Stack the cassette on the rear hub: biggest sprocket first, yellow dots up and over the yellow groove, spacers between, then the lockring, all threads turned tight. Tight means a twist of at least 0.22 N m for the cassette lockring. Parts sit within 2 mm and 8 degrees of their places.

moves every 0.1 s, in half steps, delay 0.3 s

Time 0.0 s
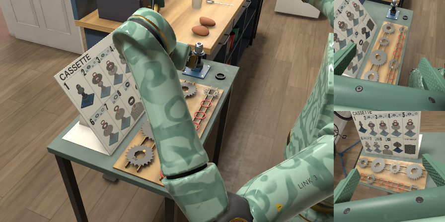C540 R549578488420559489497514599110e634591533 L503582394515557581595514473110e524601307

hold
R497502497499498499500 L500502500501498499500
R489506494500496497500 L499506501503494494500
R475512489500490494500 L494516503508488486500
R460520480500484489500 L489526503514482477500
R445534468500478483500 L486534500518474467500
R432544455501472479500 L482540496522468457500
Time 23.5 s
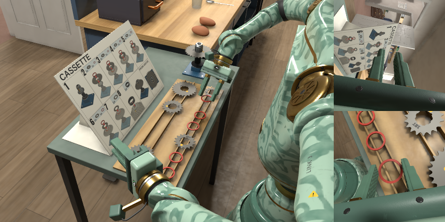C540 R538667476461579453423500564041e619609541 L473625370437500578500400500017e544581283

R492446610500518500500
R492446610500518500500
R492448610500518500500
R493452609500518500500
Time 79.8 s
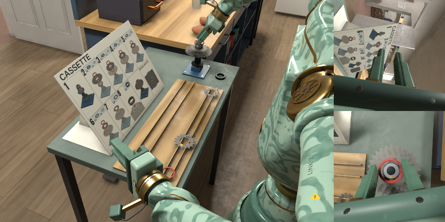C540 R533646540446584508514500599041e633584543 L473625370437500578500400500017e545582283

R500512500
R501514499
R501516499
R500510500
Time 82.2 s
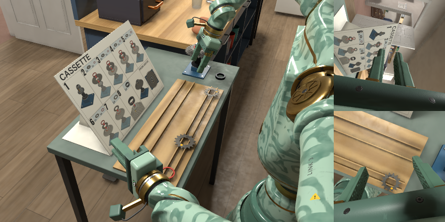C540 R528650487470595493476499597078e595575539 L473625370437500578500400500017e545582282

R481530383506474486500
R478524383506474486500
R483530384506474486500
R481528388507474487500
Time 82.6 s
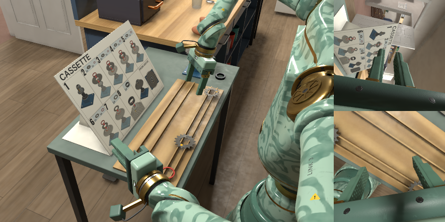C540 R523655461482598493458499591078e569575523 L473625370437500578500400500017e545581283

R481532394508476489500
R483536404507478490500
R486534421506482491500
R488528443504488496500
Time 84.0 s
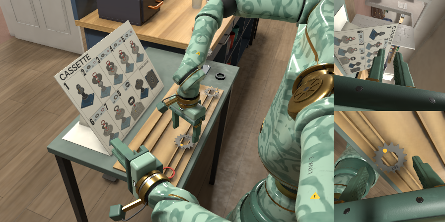C540 R517668423500600500433500574078e546585483 L473625370437500578500400500017e545582283

R501534501
R503534500
R501526501
R501522501
R500516500
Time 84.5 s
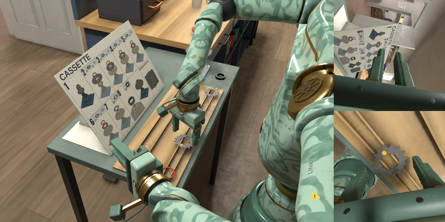C540 R517674423500600500433500574078e546589483 L473625370437500578500400500017e545582283

R500508500
hold
hold
R501500501500502500485
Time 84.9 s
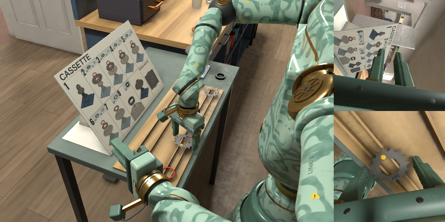C540 R517678423500600500433500574078e546592482 L473625370437500578500400500017e545582283

hold
hold
hold
hold
hold
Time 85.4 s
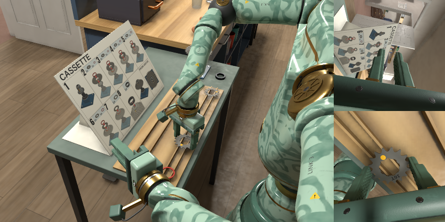C540 R517678423500600500434500575066e546592482 L473625370437500578500400500017e545582283

R501472504500498500500
R503448514500492500500
R509446554500476500500
R516456595500460500500
R520462616500450500500
R522466623501446499500
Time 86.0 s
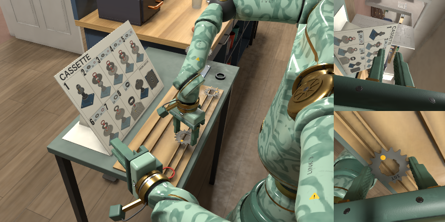C540 R518671426500600500430500571066e547585488 L473625370437500578500400500017e545582283

R520468624501446499500
R522468626500446500500
R522466626500446500500
R522466626501446499500
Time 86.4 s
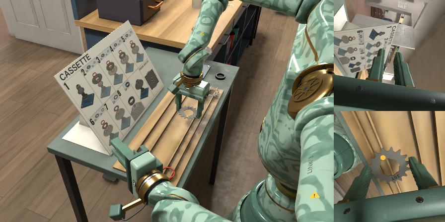C540 R522663451499600500409499541066e558575509 L473625370437500578500400500017e545582283

R520468627501444499500
R520468627501444499500
R522468626501446499500e585492553
R520468627501446499500e586502549
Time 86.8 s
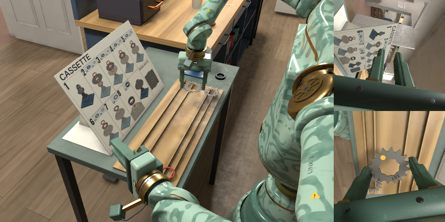C540 R526655481499600500400499495066e575567526 L473625370437500578500400500017e545582283

R520472624501446499500e578512541
R520474619501448499500e571518534
R519482609501454499500e555518524
R516492598501460499500e541512515
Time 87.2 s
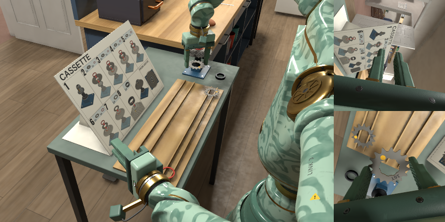C540 R530648505499600499408499461066e593567536 L473625370437500578500400500017e545582282

R514500590503462500500
R514502582503466500500
R512508559501476499500
R506510534501486499500
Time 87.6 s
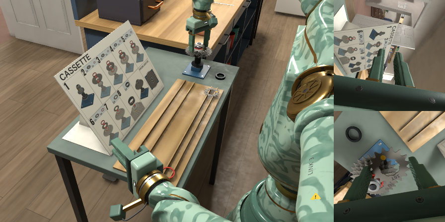C540 R534645527500600499426499432066e604571541 L473625370437500578500400500017e545582283

R503508514
R501502504501498501500
hold
hold
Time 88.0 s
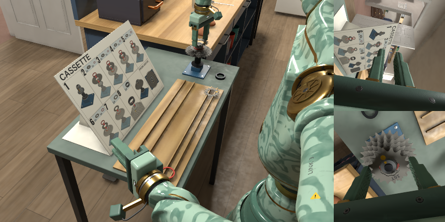C540 R536647538500600499438500422066e605572541 L473625370437500578500400500017e545582283

R499504499
R497508500
R497510500
R500510500
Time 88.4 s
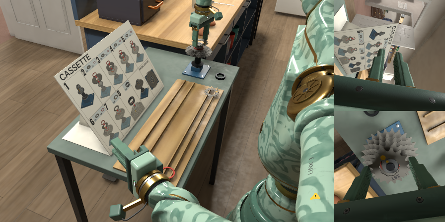C540 R536647539499600500438500421066e605572541 L473625370437500578500400500017e545582283

R501510499
R501510499
R501512499
R501514499
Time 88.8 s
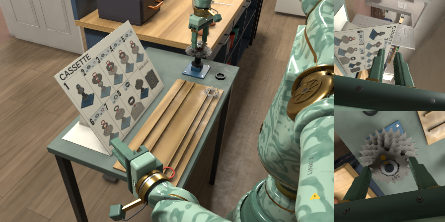C540 R535650539499600500438500421066e605573541 L473625370437500578500400500017e545582283

hold
R501502499
hold
hold
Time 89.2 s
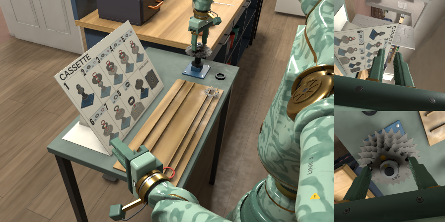C540 R535652539499600500438500421066e604574541 L473625370437500578500400500017e545582283

R501498499500500500512
hold
hold
hold
R500496500
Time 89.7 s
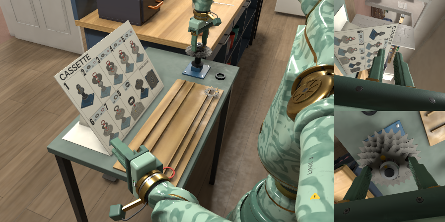C540 R535653539499600500438500421078e604574541 L473625370437500578500400500017e545582283

R500474500e507498501
R499454493499502499475e506492500
R494460455496514493500e487492496
R486478412493526490500e463490489
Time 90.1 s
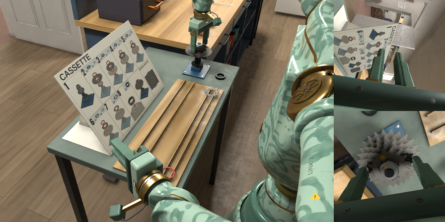C540 R535652538500600500438500421078e605574541 L473625370437500578500400500017e545582283

R481494388489534489500e452496486
R478502380486538489500e446502483
R480508376486538489500
R480512376484538490500
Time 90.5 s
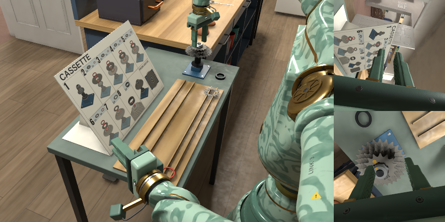C540 R533645526504600496428500430053e599572540 L473625370437500578500400500017e545582283

R478514374483538492500
R478516374483538494500
R478518374483538494500
R475516374482540496500
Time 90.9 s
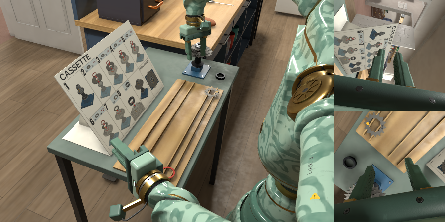C540 R528647499509598484411501453053e587575535 L473625370437500578500400500017e545582283

R474516376482540499500
R474516376480538500500
R474516376480538500500e455534466
R474516376482538501500
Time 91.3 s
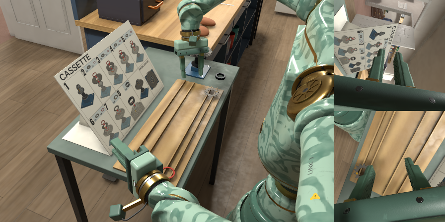C540 R523650472507595470402501481053e576583529 L473625370437500578500400500017e545582283

R474516376482538501500
R473516374482538504500
R473516377482538507500
R473516377482538507500
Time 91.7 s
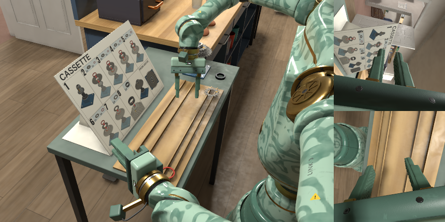C540 R518654445497590457400501509053e565590520 L473625370437500578500400500017e545582282

R471518381482538507500
R471522384483538509500
R474526393484534510500
R478532405487530510500
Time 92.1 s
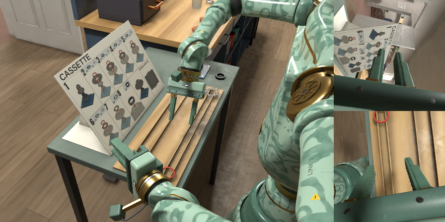C540 R512658418481584449407501536053e556599507 L473625370437500578500400500017e545582282

R483528429492522509500
R490522453494516506500
R494512477
hold
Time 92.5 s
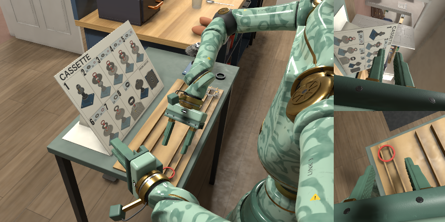C540 R506665395463577448419500559053e551611491 L473625370437500578500400500017e545582282

hold
hold
R493516493
R486532486
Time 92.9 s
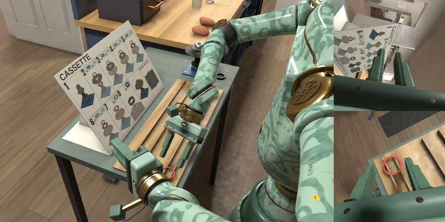C540 R505666392460576449421500562053e551613488 L473625370437500578500400500017e545582282

R487534484
R491528489
R494522494
R499516499
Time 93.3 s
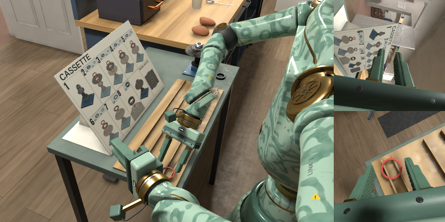C540 R503672390460576449421500562053e551617484 L473625370437500578500400500017e545582282

R500508500
hold
hold
R501498501499500501486
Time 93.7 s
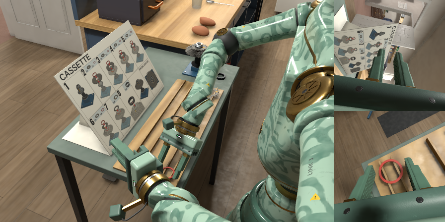C540 R502676389460576449421500562053e552619483 L473625370437500578500400500017e545582282

hold
R501500499
R501500499
hold
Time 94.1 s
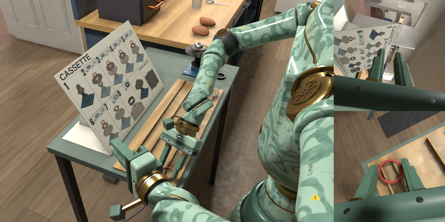C540 R502675389459575448421500562041e552619483 L473625370437500578500400500017e545582282

hold
R501474504
R503452514500502500500
R510452549500504500500
R519464586500506500500
